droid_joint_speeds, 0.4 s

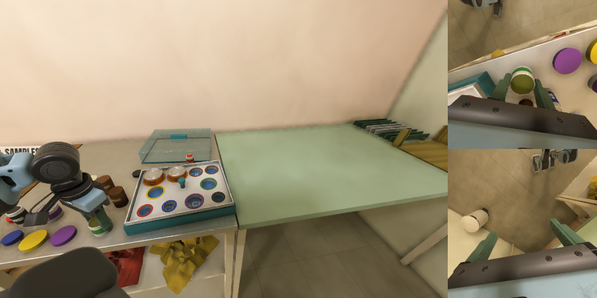R joints 38 126 25 112 136 -101 33, 340 -369 337, 0 0 -100, 0 100 0, 110. L joints 121 112 -92 134 88 -88 32, 273 483 39, 0 0 -100, -16 99 0, 47. Torso joints 347. Base. Head 30 32. Camera 212 44 450, 74 42 -53, 49 -87 0

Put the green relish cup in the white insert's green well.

[0.00, 0.00, 0.00, 0.00, 0.00, 0.00, 0.00, 0.00, 0.08, -0.07, 0.18, -0.01, 0.15, -0.20, 0.06, 0.60, -0.001, 0.000, 0.000, 0.000, 0.00, 0.00]
